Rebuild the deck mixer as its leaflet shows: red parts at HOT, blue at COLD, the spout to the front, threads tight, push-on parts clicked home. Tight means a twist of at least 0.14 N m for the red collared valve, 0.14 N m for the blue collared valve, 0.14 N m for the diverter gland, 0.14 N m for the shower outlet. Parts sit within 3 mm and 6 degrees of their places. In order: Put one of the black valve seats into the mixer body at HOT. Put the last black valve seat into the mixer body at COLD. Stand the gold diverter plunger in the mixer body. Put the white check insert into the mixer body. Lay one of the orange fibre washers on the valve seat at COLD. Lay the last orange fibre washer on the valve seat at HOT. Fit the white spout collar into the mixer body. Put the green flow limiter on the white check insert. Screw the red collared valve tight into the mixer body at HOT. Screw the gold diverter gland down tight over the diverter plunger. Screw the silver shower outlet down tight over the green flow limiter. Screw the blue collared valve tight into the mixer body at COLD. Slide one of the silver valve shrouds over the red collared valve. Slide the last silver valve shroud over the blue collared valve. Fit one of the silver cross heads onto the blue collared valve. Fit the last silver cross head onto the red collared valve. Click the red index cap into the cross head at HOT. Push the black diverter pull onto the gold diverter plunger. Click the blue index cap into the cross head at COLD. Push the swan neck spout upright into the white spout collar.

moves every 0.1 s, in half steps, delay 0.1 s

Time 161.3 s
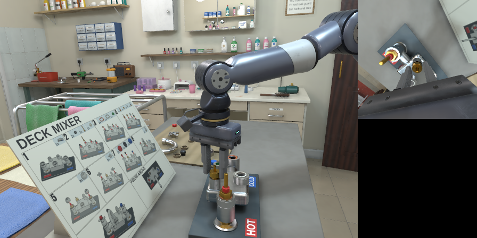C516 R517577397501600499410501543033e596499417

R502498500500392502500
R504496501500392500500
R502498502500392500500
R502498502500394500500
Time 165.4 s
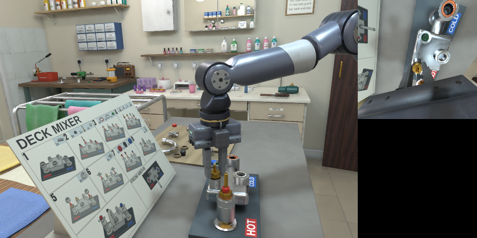C516 R517578396501600499600499507025e596499417

R502498502500608502500
R502498502500608500500
R502498502500610500500
R502498502500602500500
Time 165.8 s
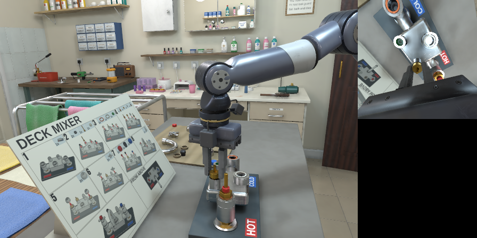C516 R517578396501600499573499432025e596499417

R502498502500564500500
R502498502500522500500
hold
hold
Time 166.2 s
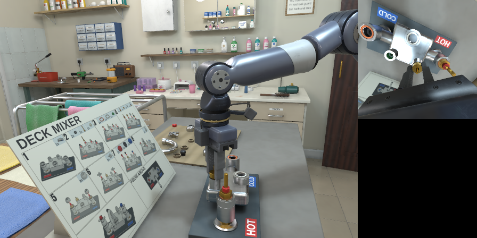C516 R517578396501600499542499409025e596499417

R502498502500500500510
R502498502500500500508
hold
hold
